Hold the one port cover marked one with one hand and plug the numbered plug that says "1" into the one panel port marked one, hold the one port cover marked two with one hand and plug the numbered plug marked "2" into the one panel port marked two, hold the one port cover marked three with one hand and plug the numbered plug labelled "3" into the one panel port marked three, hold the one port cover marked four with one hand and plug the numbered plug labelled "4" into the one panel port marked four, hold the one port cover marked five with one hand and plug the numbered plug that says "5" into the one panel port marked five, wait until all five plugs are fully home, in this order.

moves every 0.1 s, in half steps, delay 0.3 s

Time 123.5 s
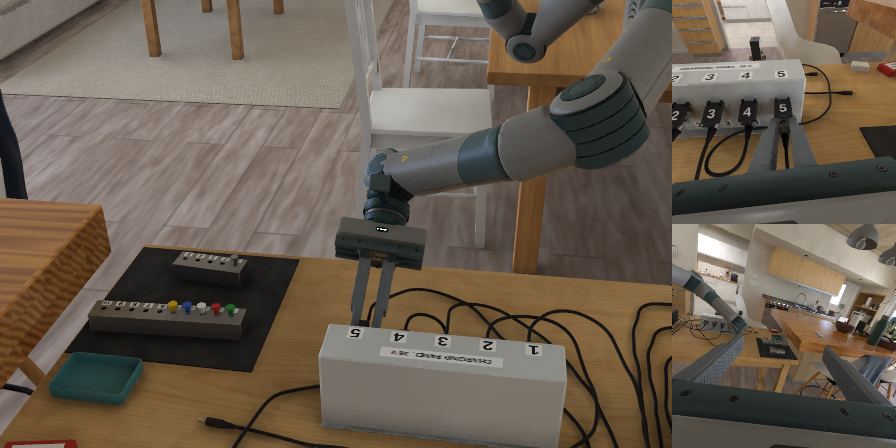C530 R531594679451507413413486548128e615657750 L503674473478550416402485517017e579600487

L504494499508500542500
L503494500506500534500
L503496500504500525500
hold
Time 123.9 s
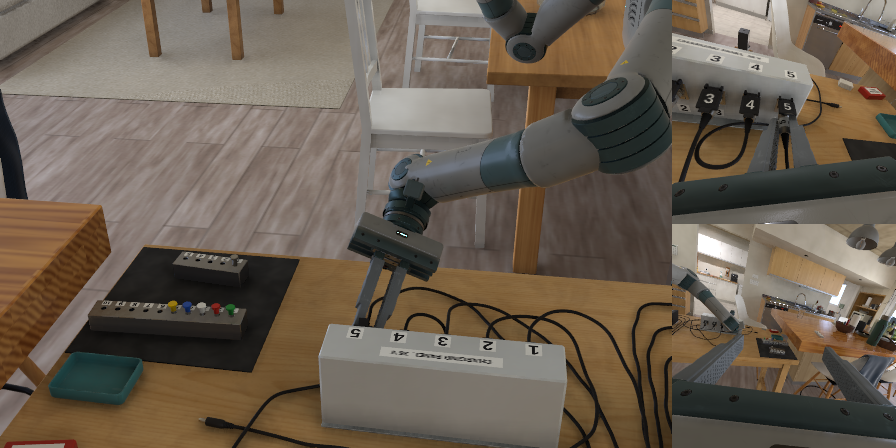C530 R531594679451507413413486548128e615657750 L503673473465546419410459515017e585600483

L503496500
L503496500
hold
hold
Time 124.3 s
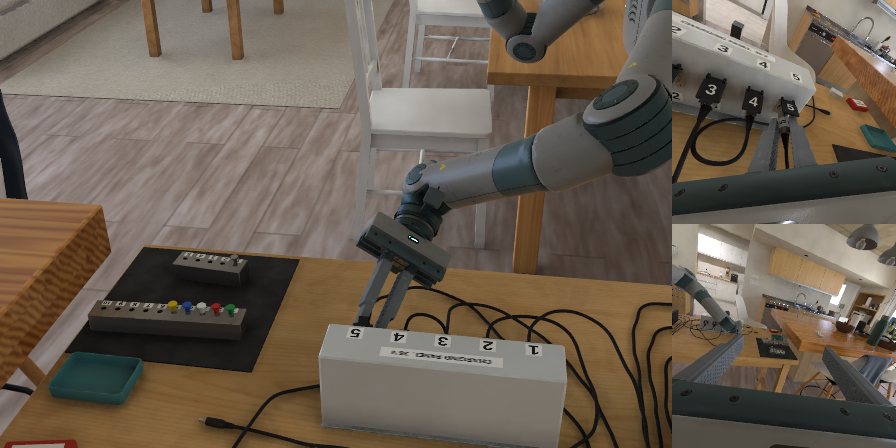C530 R531594679451507413413486548128e615657750 L503673473458543420417446514017e588600482

L502496499
hold
L501494494
L499496493
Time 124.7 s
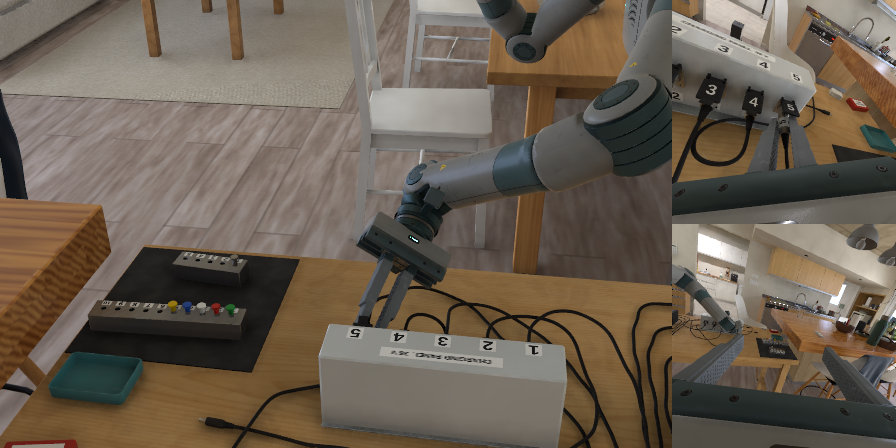C530 R531594679451507413413486548128e615657750 L503673473458543420417446514017e589600481

L500496490
L500496490
L500496487
L500496487
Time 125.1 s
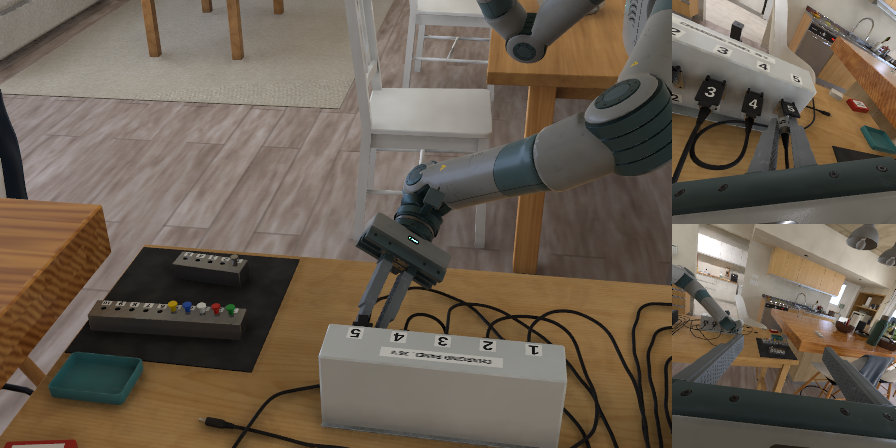C530 R532594679451507413413486548128e615657750 L503673472459543420417446514017e589600481

hold
R503498500
hold
hold
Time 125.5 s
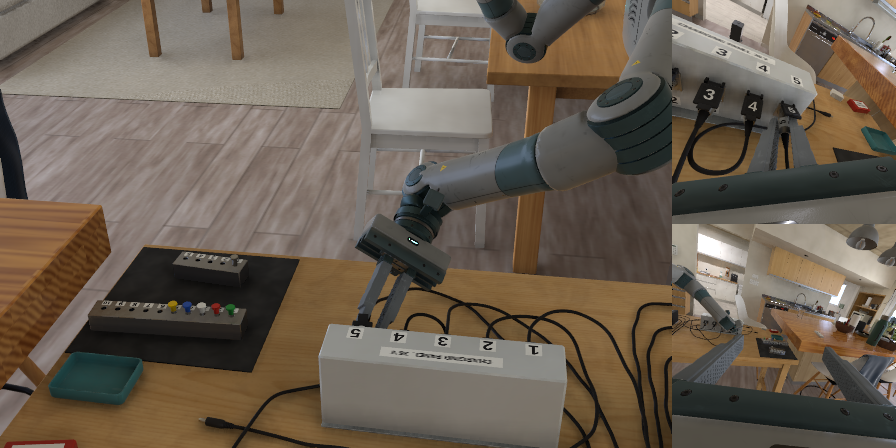C530 R532594679451507413413486548128e615657750 L503673470458544420417447514017e589599481

L501496489
L501496482
L500494477
L501494472
L500494467
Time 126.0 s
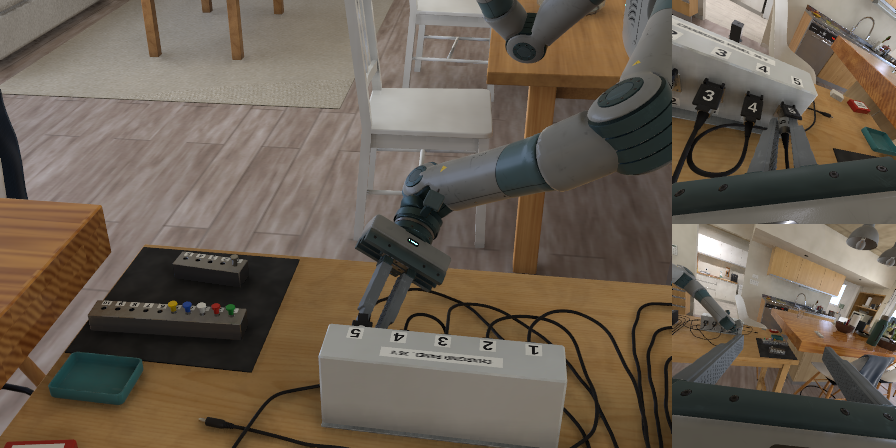C530 R532594679451507413413486548128e615657750 L503673470458544420417447514017e590599481

L500492464497498502500
L501492469
R503498498 L502492473
L502494480
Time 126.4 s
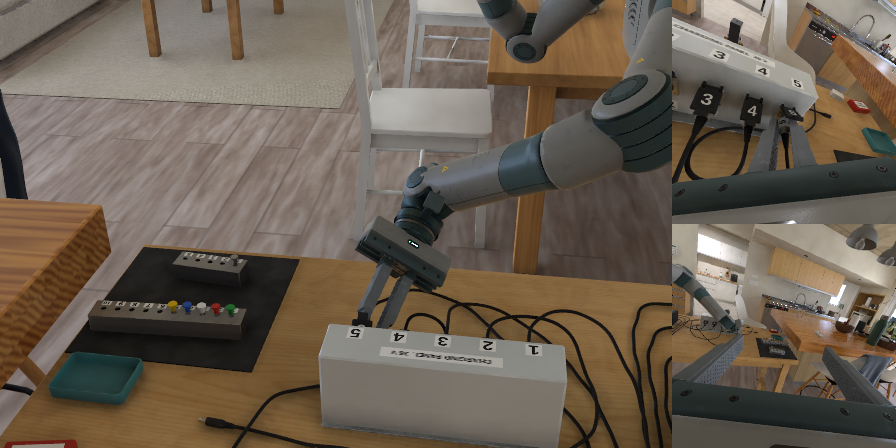C530 R532594680451507413413486548128e615657751 L502673469458544421417447515017e591598480

R502498496 L503494488
L504494489
L503494490
hold
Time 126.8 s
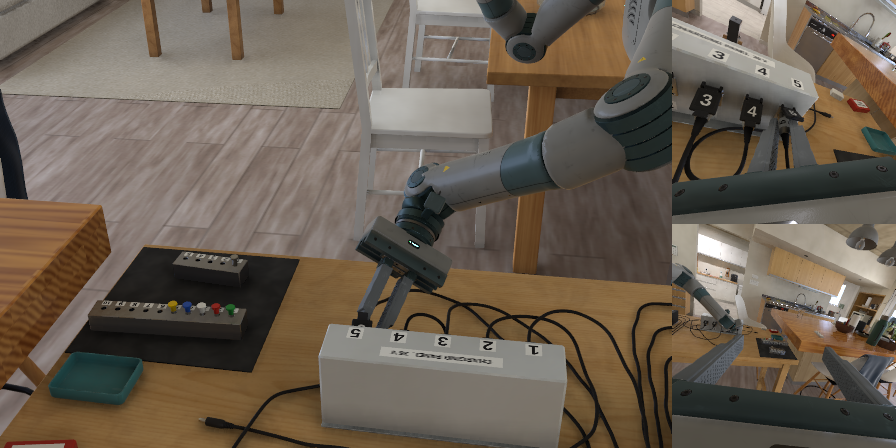C530 R532594680451507413413486548128e615657751 L502673469457545422417446515017e591598480

L504494489
hold
R503498500
L505496496e489502506
L504496505e482500509
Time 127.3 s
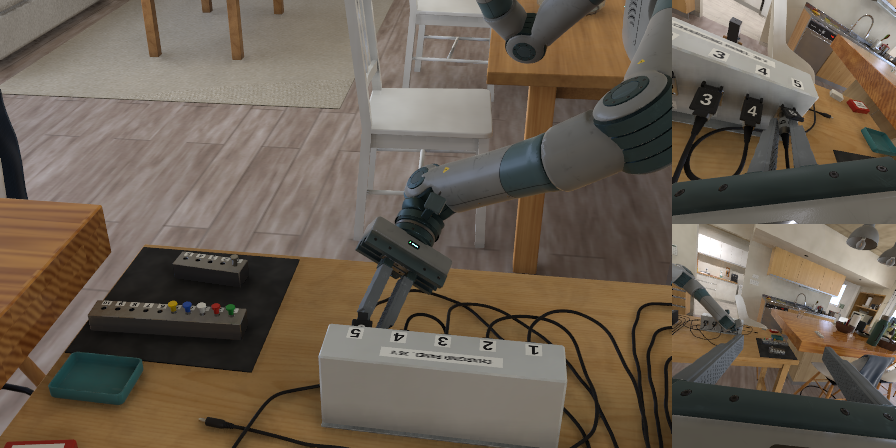C530 R531594679451507413413486548128e615657750 L502673469457544421417446515017e591598480

Le488504507
L505496506500498500510
L504496502500498500506
L503496500
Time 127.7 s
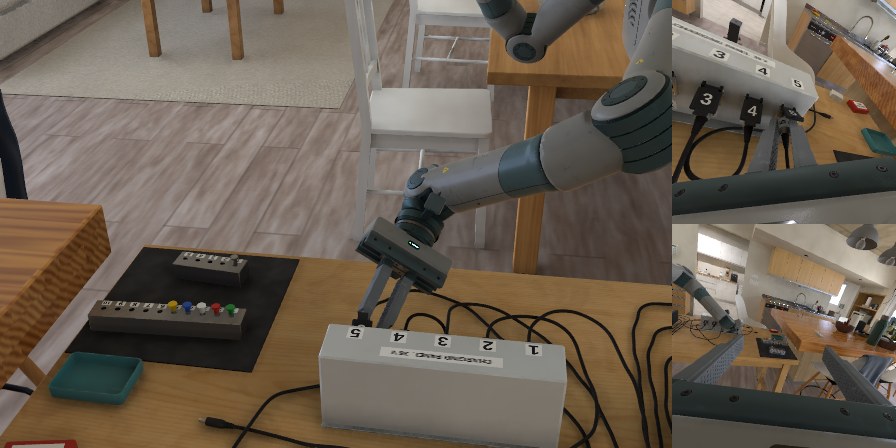C530 R531594679451507413413486548128e615657750 L502673469457543421417446515017e590598480

L500496497
hold
R503498500
hold
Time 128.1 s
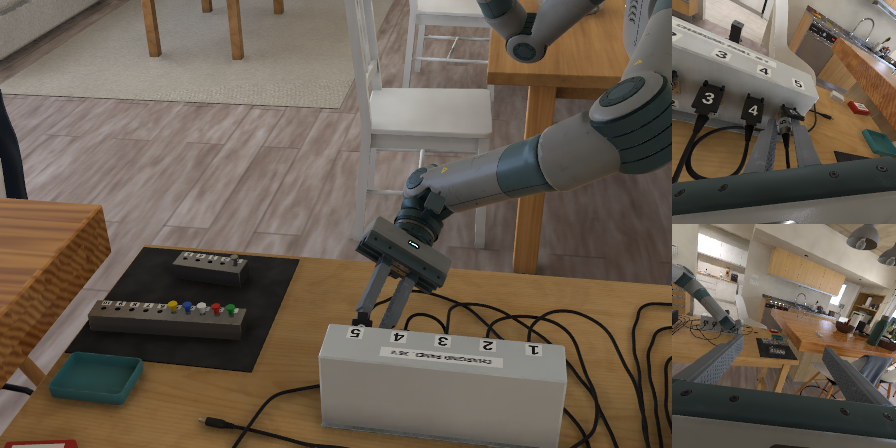C530 R532594679451507413413486548128e615657750 L503673469458543420417446514023e590599481

L503496500
hold
hold
L506496518
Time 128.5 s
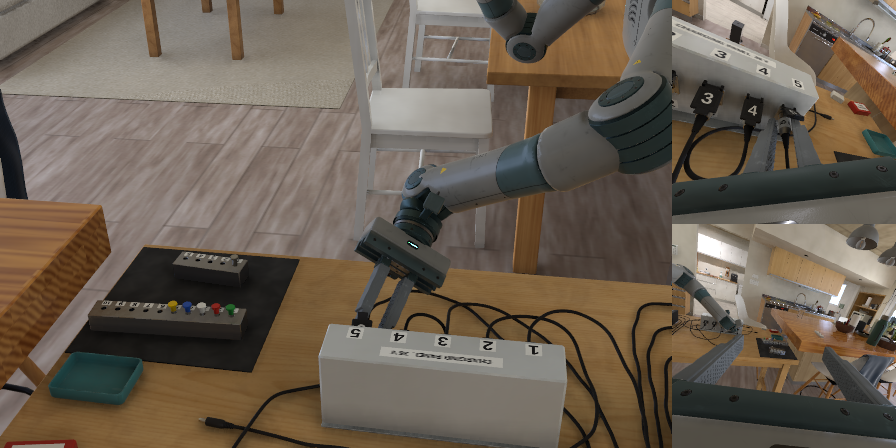C530 R532594679451507413413486548128e615657751 L502673468458543420417446514023e590599481

L510494535
L517484548499500498500
L525472549499502496515
L532460548496502485500
L538452549492504476515
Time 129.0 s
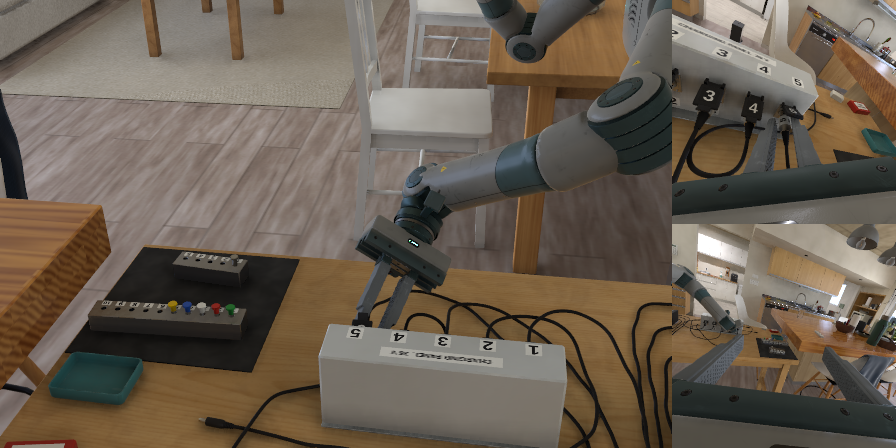C530 R532594679451507413413486548128e615657751 L503673471458543420417446514023e589599481

L540446548489506466500
L541446549486506460516
L541444549485506458500
L540446548486506460514e471488515
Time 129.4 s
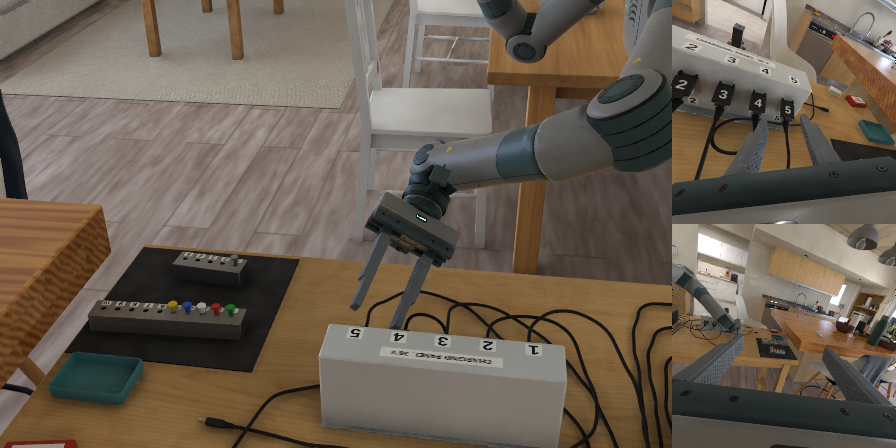C530 R532594679451507413413486548128e615657751 L508667479460545420413453516054e589598481

L532456538490504467500
L525466529493502475500
L517476522492502481500e474484512
L516480521495502484500e468466515
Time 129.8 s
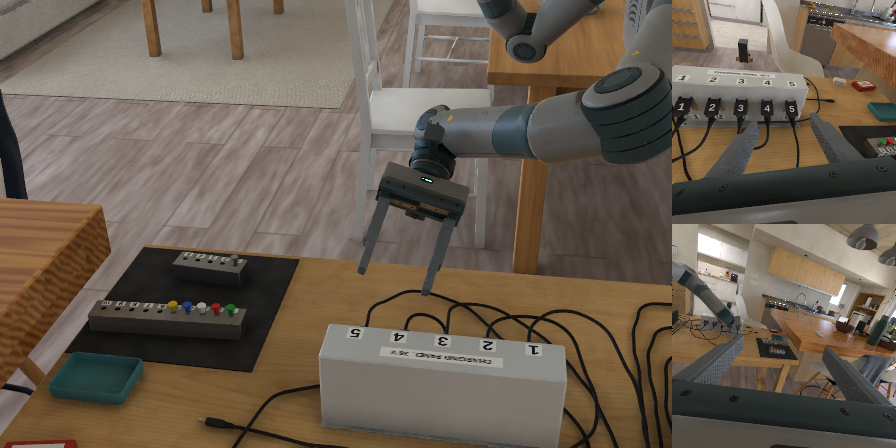C530 R532594679451507413413486548128e615657750 L515658488468547418406476523084e587596482

L515480519493502485506e461448518
L516478521496502485500e459442522
L516476518496500485500e460438521
L514482512497500490500e475458514
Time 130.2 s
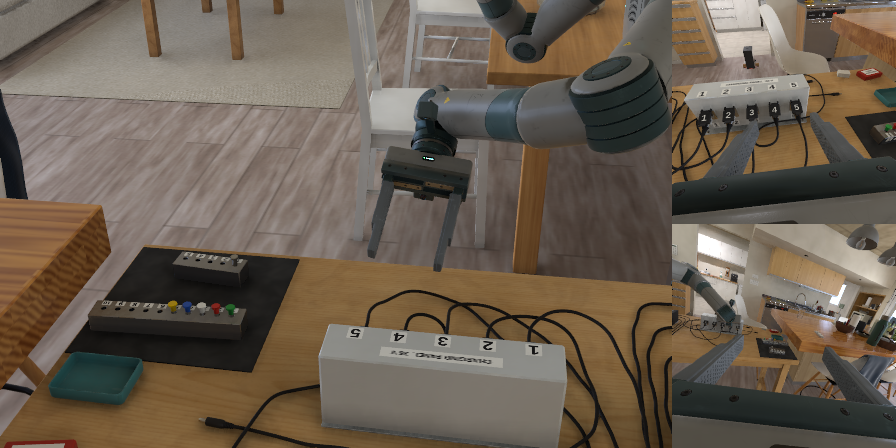C530 R532594679451507413413486548128e615657751 L518653492473547416404490526084e583592483

Le485478509
hold
hold
hold
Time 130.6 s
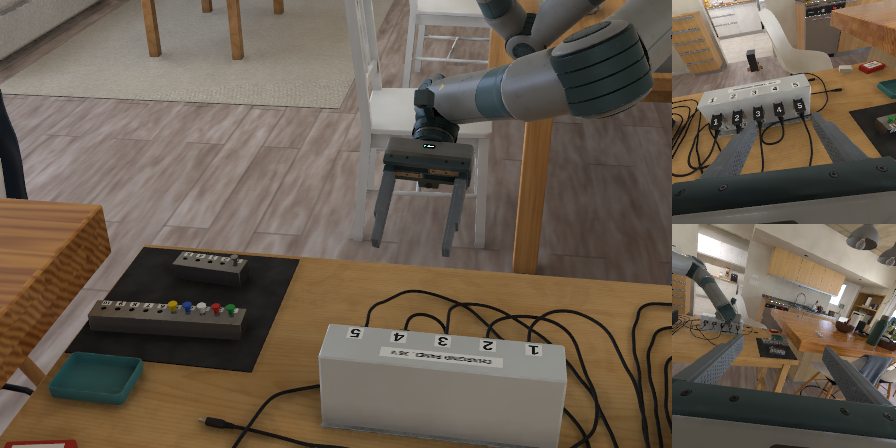C530 R532594679451507413413486548128e615657751 L520650495476547415404499527090e577582486

hold
hold
hold
hold
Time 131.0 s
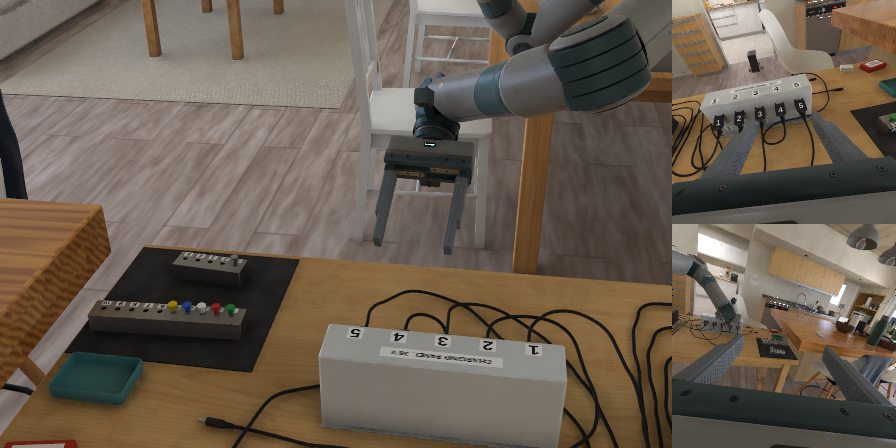C530 R532594679451507413413486548128e615657751 L521650495476547415404500527090e577581487

hold
hold
hold
hold
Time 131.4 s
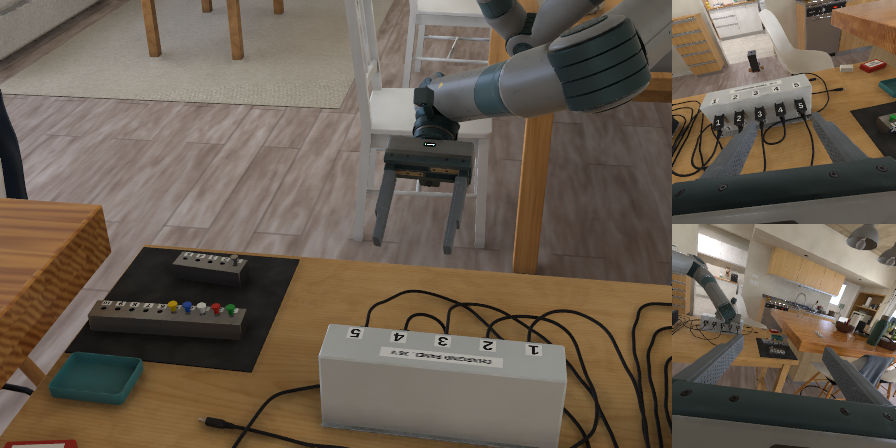C530 R532594679451507413413486548128e615657751 L521650495476547415404500527090e577581487

hold
hold
hold
hold
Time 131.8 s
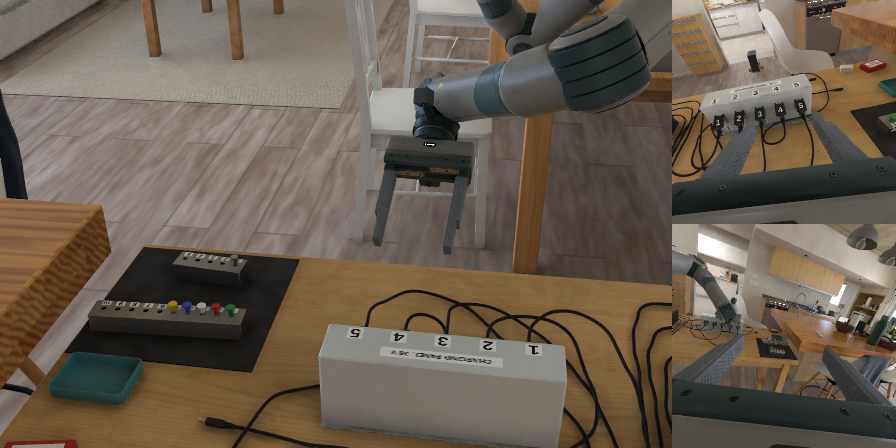C530 R532594679451507413413486548128e615657751 L521650495476547415404500527090e577581487

hold
hold
hold
hold
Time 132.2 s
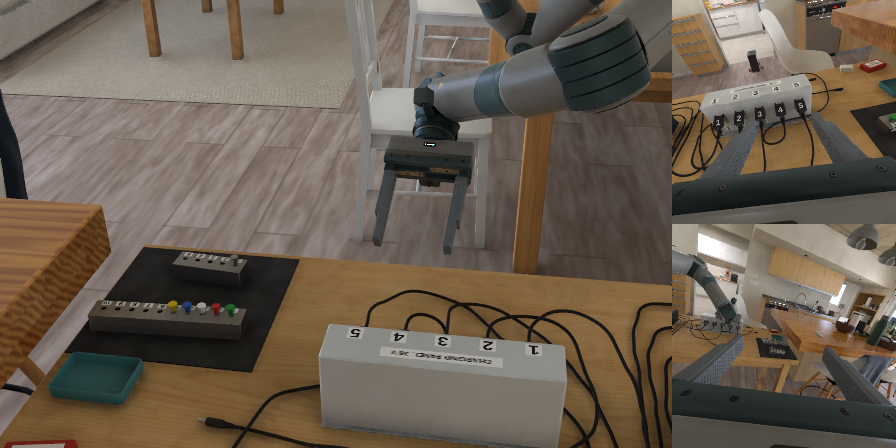C530 R532594679451507413413486548128e615657751 L521650495476547415404500527090e577581487

done
